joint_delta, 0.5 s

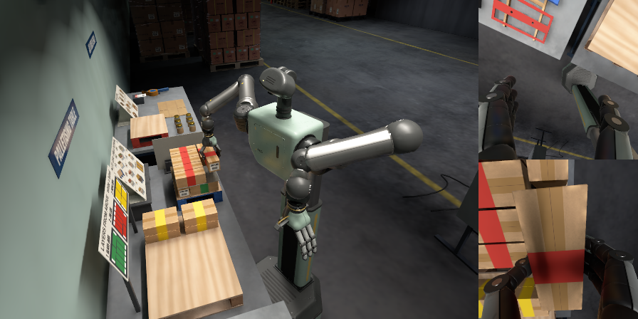R joints 73 134 -105 119 -61 -2 -89, 83 -598 322, 0 1 -100, -95 31 0, 66, tips 0 -44 145, 23 40 147, 0 40 147, -23 40 147. L joints 3 127 9 140 -66 32 -121, 330 354 551, 0 0 -100, 0 -100 0, 126, tips 0 76 145, 23 -74 147, 0 -74 147, -23 -74 147. Torso joints 862. Base. Camera 896 834 1364, -49 -68 -55, -80 60 -3

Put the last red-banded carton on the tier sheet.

R548463365439583456472485t500517498i500490499m500490499r500490499 L501498498501500497499500 T501 B500500500
